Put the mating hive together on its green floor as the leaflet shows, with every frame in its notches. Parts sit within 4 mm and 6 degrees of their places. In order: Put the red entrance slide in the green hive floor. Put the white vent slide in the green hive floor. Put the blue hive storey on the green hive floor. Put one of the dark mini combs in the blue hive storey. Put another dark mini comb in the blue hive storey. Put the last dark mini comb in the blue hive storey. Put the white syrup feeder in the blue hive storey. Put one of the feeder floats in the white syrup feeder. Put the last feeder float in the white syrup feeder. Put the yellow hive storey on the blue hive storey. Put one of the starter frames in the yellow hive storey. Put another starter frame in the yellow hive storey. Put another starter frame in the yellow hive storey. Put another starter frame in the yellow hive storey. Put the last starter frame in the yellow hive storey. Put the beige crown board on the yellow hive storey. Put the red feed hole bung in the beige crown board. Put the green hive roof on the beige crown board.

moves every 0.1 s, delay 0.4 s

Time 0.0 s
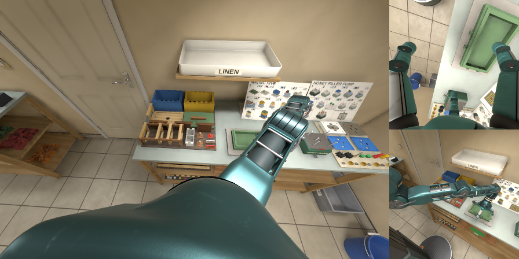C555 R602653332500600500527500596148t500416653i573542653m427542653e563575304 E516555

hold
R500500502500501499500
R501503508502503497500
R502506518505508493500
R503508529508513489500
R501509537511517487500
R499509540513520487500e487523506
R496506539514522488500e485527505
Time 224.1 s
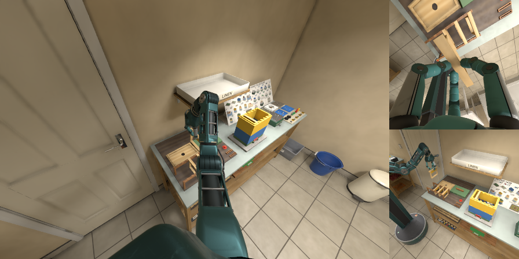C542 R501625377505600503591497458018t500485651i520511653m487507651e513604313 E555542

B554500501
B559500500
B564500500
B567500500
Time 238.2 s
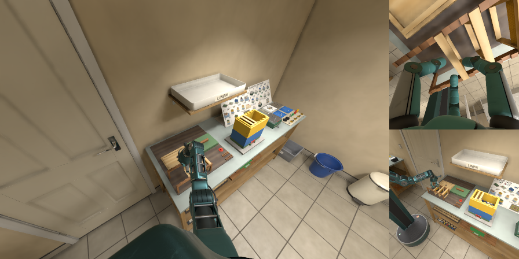C542 R488690367504600503591497459037t500473653i523514653m476514653e507631293 E555542

R499502499
R498505499499499500500
R498510499
R499512500500500500500
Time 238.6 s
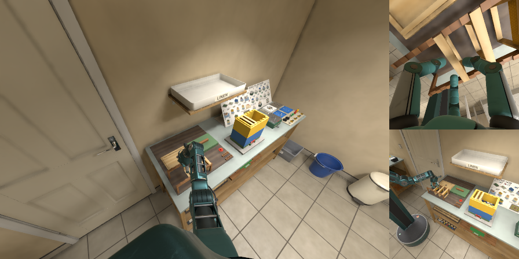C542 R488691367504600503591498459037t500473653i523514653m476514653e507631293 E555542

R499509500
hold
hold
hold
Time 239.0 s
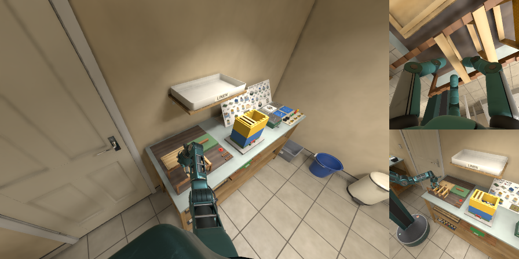C542 R487693367504600502592497460037t500473653i523514653m476514653e506631293 E555542

Rt500505500i495497500m505497500
hold
Rt500505500m505497500
Rt500505500i495497500m505497500
Rt500501499i498499499m502499499
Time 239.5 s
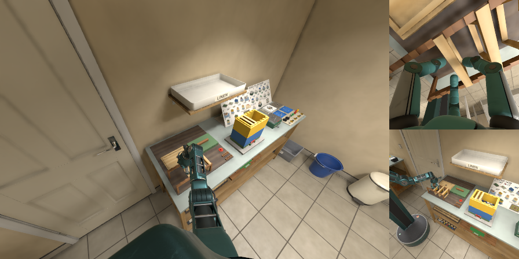C542 R487695367504600503591497460037t500473653i523514653m476514653e506631293 E555542

Rt500504498i494496497m506497497
Rt500506497i489494494m509495495
Rt500508497i488493494m510494495
hold
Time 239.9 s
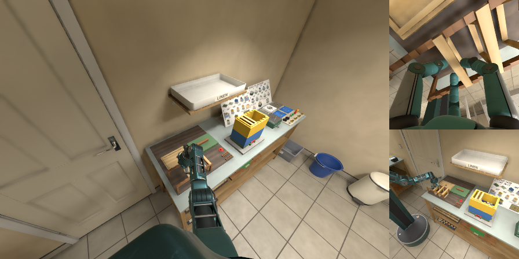C542 R487695367504600503591497459027t500479653i519511653m481511653e506631293 E555542

hold
hold
R500489500
R500479500t500504498
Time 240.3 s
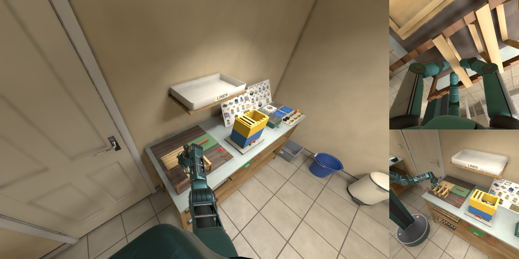C542 R487695367504600503591497459021t500482651i518511652m485509651e506631293 E555542

R501472500
R501469500
R500467500
R500467500
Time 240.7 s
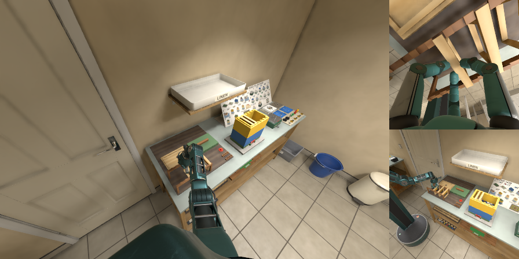C542 R487694367504600502591497459020t500483651i519511652m486508651e506631293 E555542

R500467500
R501467501
R503468502
R506469504
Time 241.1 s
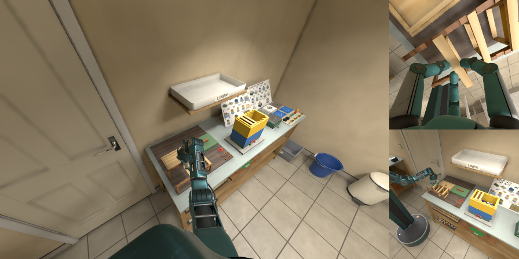C542 R487681367504600503591498459020t500483651i519511652m486508651e506631293 E555542

R510470508
R514469511
R519465514
R522460517
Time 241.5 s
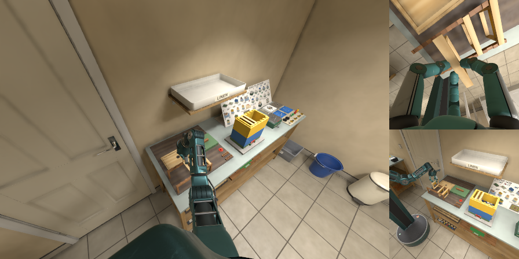C542 R487667368504600503591498459020t500483651i519511652m486508651e506628296 E555542

R524458518500501500500
R524457518
R523459517
R521462516
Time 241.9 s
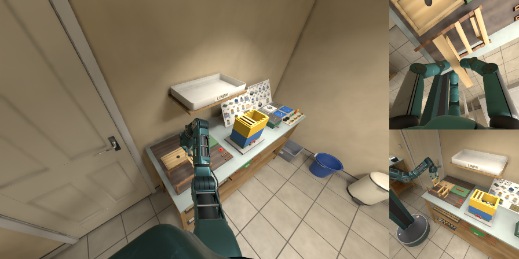C542 R493653372504600503591497460020t500483651i519511652m486508651e509621302 E555542

R516470512
R511479509
R506489505
hold
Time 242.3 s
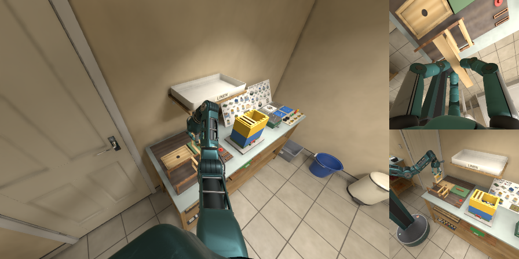C542 R503635380504600503591498459020t500483651i519511652m486508651e514606312 E555542

hold
hold
hold
hold
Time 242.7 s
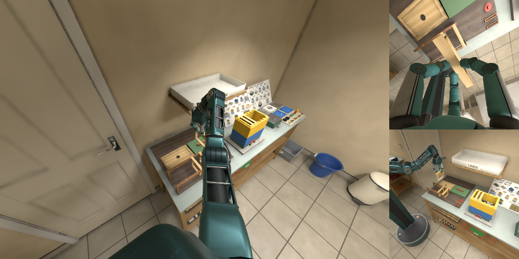C542 R508626384504600502591498459020t500483651i519511652m486508651e517596316 E555542

R499501499
hold
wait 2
B501500500
B507500500
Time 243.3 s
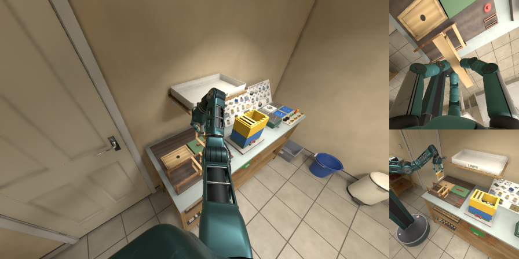C542 R508626384504600503591497459020t500483651i519511652m486508651e517596316 E555542

B516500500
B525500500
B533500500
B540500501
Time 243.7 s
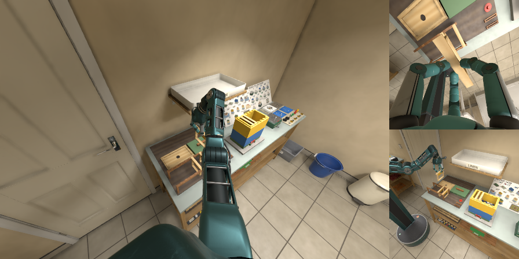C542 R508626384504600503591497459020t500483651i519511652m486508651e517597316 E555542

B547500501
B554500501
B560500500
B563500500
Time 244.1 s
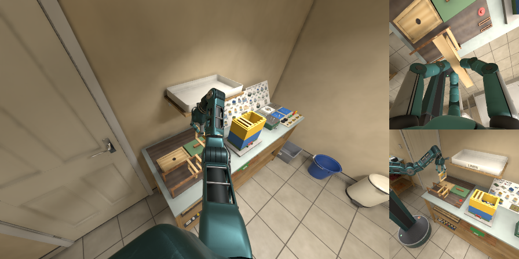C542 R508626384504600503591497459020t500483651i519511652m486508651e516597315 E555542

B567500501
B570500501
B571500501
B572500501
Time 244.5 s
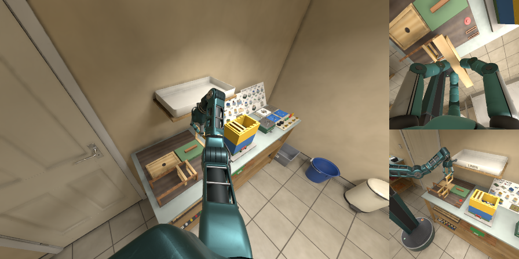C542 R508626384504600503591497459020t500483651i519511652m486508651e515597314 E555542

B571500501
B571500501
B568500500
B564500500
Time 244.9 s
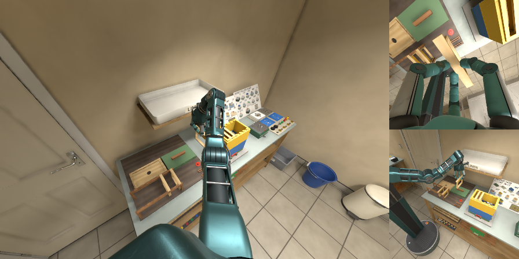C542 R508626384504600503591497459020t500483651i519511652m486508651e514597313 E555542

B559500500
B554500501
B548500501
B541500501
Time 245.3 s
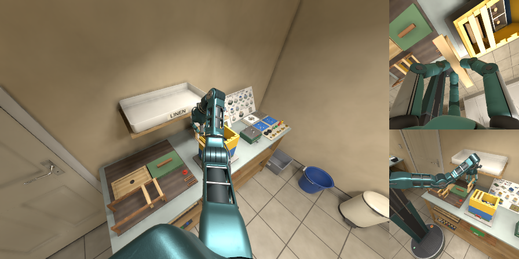C542 R508626384504600503591498459020t500483651i519511652m486508651e514596313 E555542

B534500500
B526500500
B518500500
B509500500
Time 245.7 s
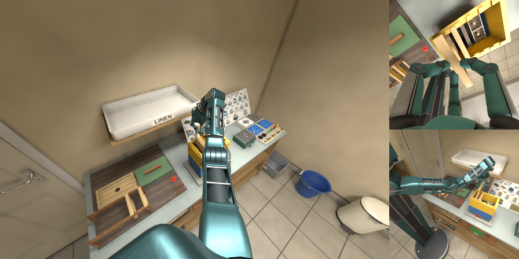C542 R508626384504600502591498459020t500483651i519511652m486508651e515596314 E555542

hold
hold
hold
hold
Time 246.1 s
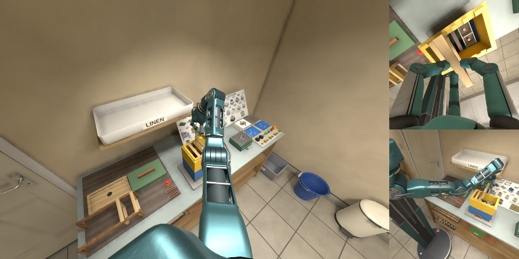C542 R508626384504600502591498459020t500483651i519511652m486508651e516596315 E555542

hold
hold
hold
hold
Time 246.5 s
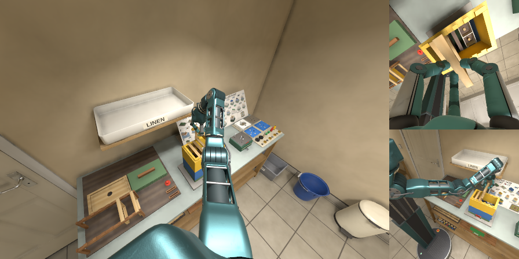C542 R508626384504600503591497459020t500483651i519511652m486508651e518597316 E555542

R500500499
R507503500501501499500
R513506501502501498500
R512508502
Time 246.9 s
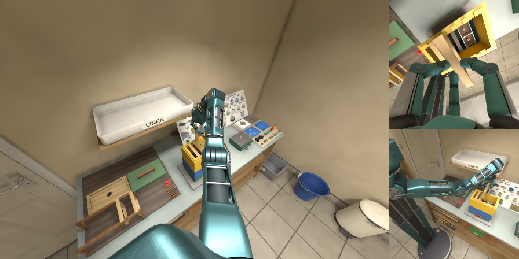C542 R508626384504600503591497459020t500483651i519511652m486508651e517597315 E555542

R507508501501500499500
R502506500
hold
hold
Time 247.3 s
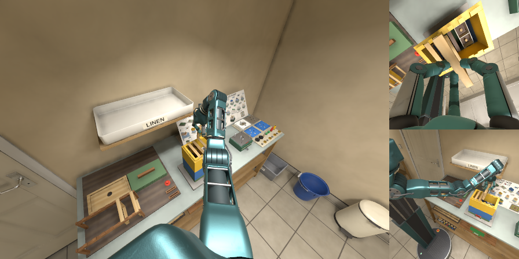C542 R511628384506600504591497458020t500483651i519511652m486508651e518598315 E555542

hold
hold
hold
R501500500
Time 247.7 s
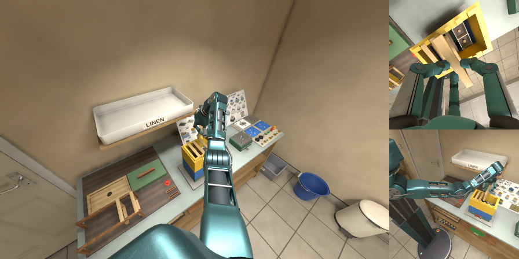C542 R512630384506600505591496458020t500483651i519511652m486508651e519599315 E555542

R501499500
hold
hold
hold
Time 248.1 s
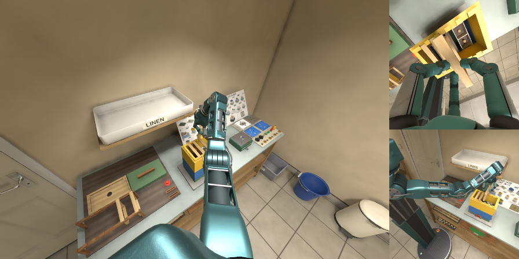C542 R512630384506600505591496458020t500483651i519511652m486508651e519599315 E555542

R499502500
R498505500
R499511500
R500518500
R500525500
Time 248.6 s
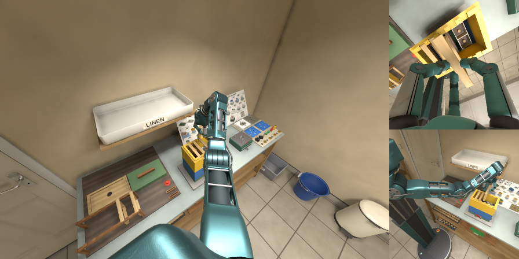C542 R512630385506600505591496458020t500483651i519511652m486508651e519599315 E555542

R500530500
R500532500
R500531500i490494495
R500525500
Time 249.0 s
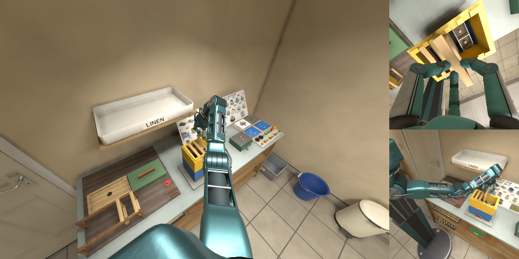C542 R512636385506600505591496458018t500484650i519511653m488507650e519601314 E555542

R500519500
R500510500501500500500
hold
hold
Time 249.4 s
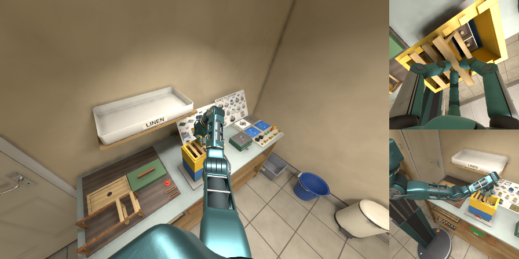C542 R512649385506600504591496458016t500485650i517510652m488507650e518607311 E555542

hold
hold
R500500500499501503500
R500499500497502505500
